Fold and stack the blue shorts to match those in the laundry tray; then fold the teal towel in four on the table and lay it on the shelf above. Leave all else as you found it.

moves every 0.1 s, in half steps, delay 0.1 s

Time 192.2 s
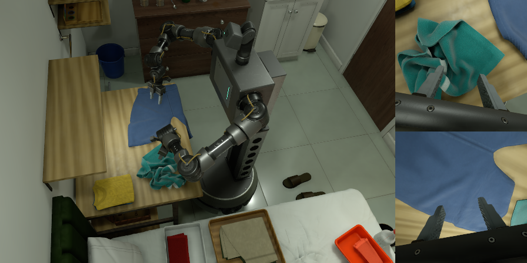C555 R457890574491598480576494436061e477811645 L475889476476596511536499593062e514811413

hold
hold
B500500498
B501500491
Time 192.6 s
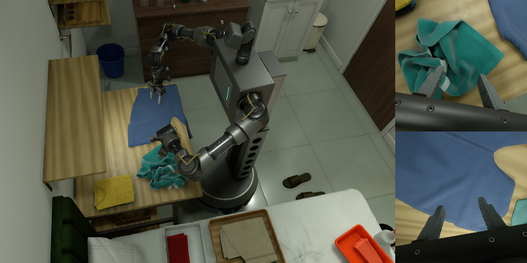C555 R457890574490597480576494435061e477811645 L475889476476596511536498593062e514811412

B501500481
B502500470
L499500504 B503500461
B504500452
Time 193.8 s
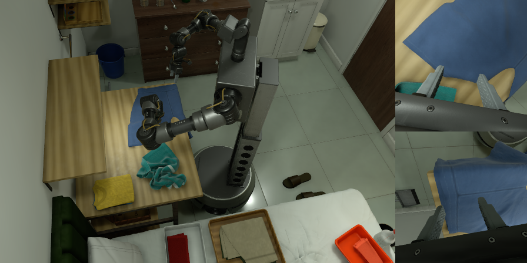C555 R487891629482598487535494407061e540811682 L456889534484596522576498565062e460811460

R502498500 B506499419
B506499421
B506499426
B505500431
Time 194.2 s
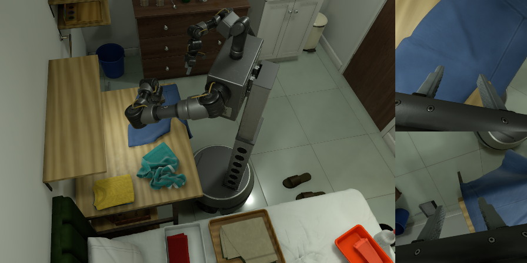C555 R508890646480597491515494401061e566811687 L457889560489596524588498547062e447811483

B504500437
R500500498 B504500444
B504500452
R498500498 B503500460
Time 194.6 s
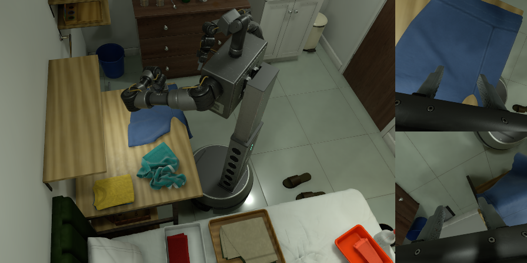C555 R529890658478597495496494400061e598811686 L463889583494596526596498529062e437811514

L498500498 B502500470
B501500480
B501500491
R498498498 L499500496 B506500498
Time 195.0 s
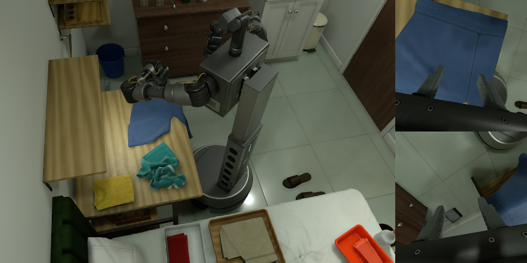C555 R537891661478597497489494401061e607811684 L466889591495596526597498523062e435811523

L498500498 B520500501
L496502501 B535500501
R491506506 B544500501
B543500501
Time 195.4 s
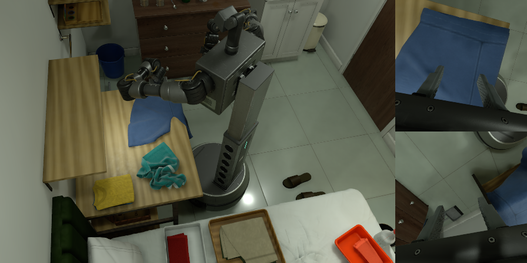C555 R527890668478597497489494401061e597811692 L456889598495596527597498523062e425811530

B535500500
B517500500
B504500504
B500500514
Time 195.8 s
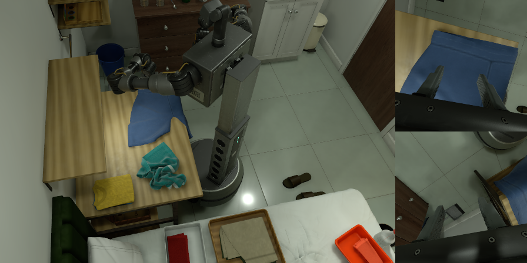C555 R517891675479598496489494401061e589811698 L446890605496597526597498523062e418811536

B501500525
B502500537
R487506504 L489508504 B504500547
L492504501 B506500556
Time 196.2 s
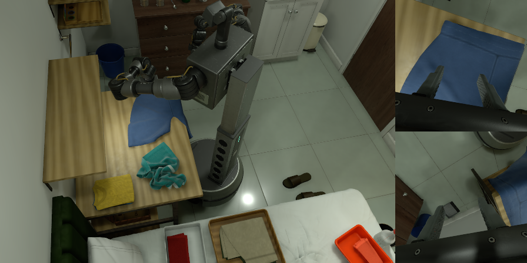C555 R508890671478597495498494400061e579811700 L444889595493596526595499531062e419811527

B506500564
B506500570
R501496496 L503498496 B506500575
B506500579
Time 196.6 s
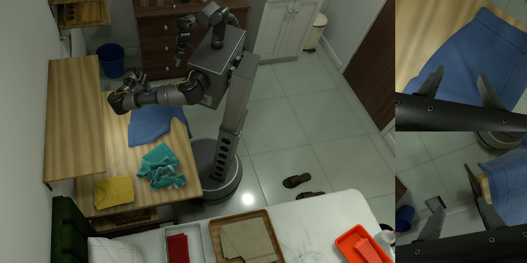C555 R479890658480597490520494402061e539811703 L433888570487596524586498551062e425811496

L498502500 B507500580
B507500579
B507500577
B506500576
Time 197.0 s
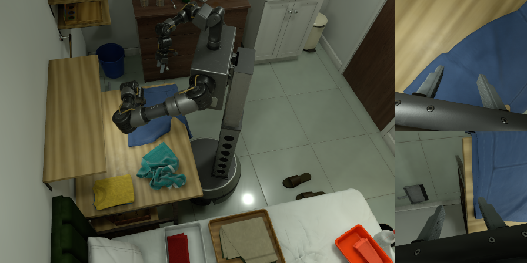C555 R455891642483598486539494408061e510811699 L428889546483596521573498568062e434811475

B506500570
B506500563
R502500502 L500500502 B505500553
B504500545
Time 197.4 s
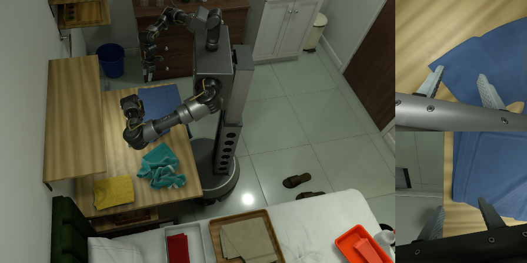C555 R436890621486598483557494418061e477811687 L429889522479596517558498581062e450811453

B503500534
B502500522
R502500502 L500500502 B501500510
R501500504 L499500504
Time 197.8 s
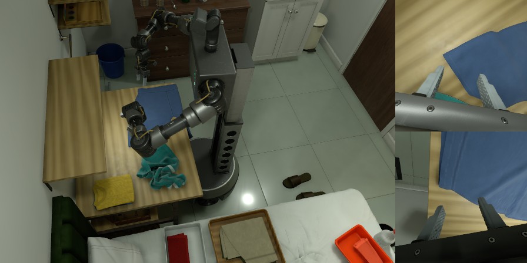C555 R429890611487598482564494424061e461811679 L431889511478596515551498586062e459811443

hold
hold
hold
hold
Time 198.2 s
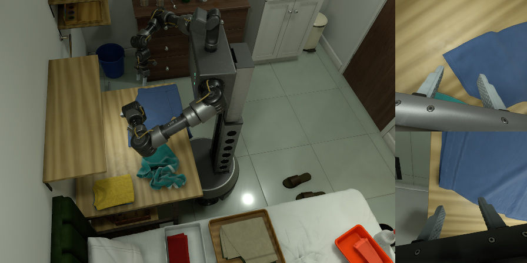C555 R430890611487597482564494424061e461811679 L431889512478596515551498586062e460811443

R500504500500506500500 L498506502500492500500
R500512502502512502500 L497514508500484500500e491498517
R501522504502520502500 L494526511498474498500e485496528
R501532504502526502500 L490534508498468498500e488506534
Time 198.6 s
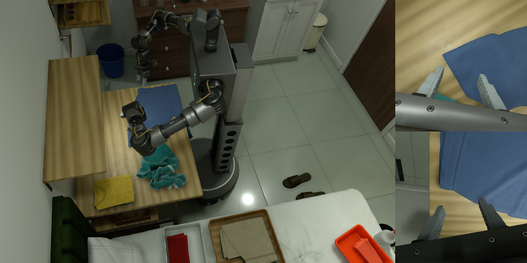C555 R430892611485597483560495420061e461812679 L431891512477596513544498590062e459812444

R499540504503528505500 L488544508498464498500e494524535
R500546502503528505500 L489552506498464500500e500534535
R498550502503526505500 L489556506498466500500
R497556504503526505500 L489560504498466498500
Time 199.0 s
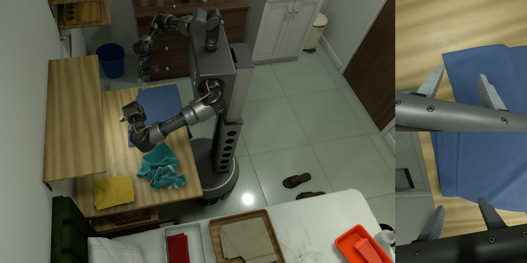C555 R429901612480597488543498410061e463817677 L428900514476597506520499598062e457815451

R500564502502524502500 L487566504500468498500
R500568502500522502500 L485570503500472500500
R498556502500516502500 L490558500500480502500
R498542502 L494544499500488502500
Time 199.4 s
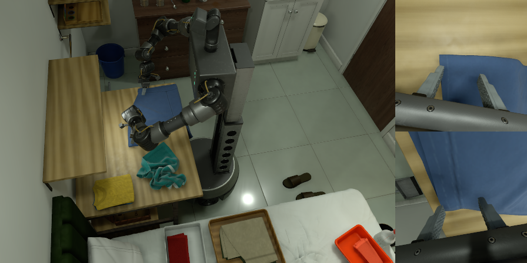C555 R429915613477597493527500404061e466826673 L425915515476597500498500600062e460826460

R500520500500504502500 L496522499
hold
L500498500500500500500
hold
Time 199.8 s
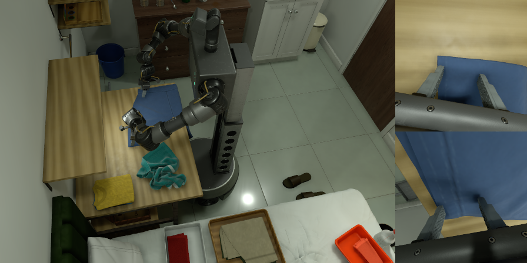C555 R429918613476597494525500403061e467827673 L425918515476597499496500600062e461827461

R498500500 L500500500
hold
R498502500 L500504500
R500504500 L500506500
R500506500 L500506500
